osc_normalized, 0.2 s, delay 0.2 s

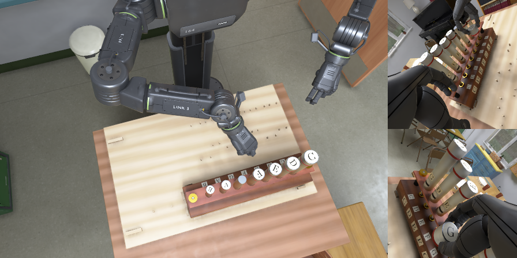R 553 -8 261, 0 0 -100, 86 51 0, 23, tips 12 19 104, 21 56 105, 5 55 105, -9 36 47, -18 35 42. L 456 244 312, 1 0 -100, -81 59 -1, 47, tips 13 -9 104, 20 -69 105, 6 -69 105, -9 -34 55, -18 -32 50. Base. Camera 753 -219 1133, -32 8 -94, 27 96 -1

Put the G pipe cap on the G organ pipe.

[0.216, -0.085, 0.090, 0.000, 0.000, 0.000, 0.78, 0.000, 0.000, 0.000, 0.000, 0.000, 0.000, 0.000, 0.000, 0.000, 0.000, 0.000, 0.000, 0.000, 0.000, 0.000, 0.000, 0.013, -0.017, -0.002, 0.001, -0.004, -0.18, 0.000, 0.000, 0.000, 0.000, 0.000, 0.000, 0.000, 0.000, 0.000, 0.000, 0.000, 0.000, 0.000, 0.000, 0.000, 0.000, 0.000, 0.000]
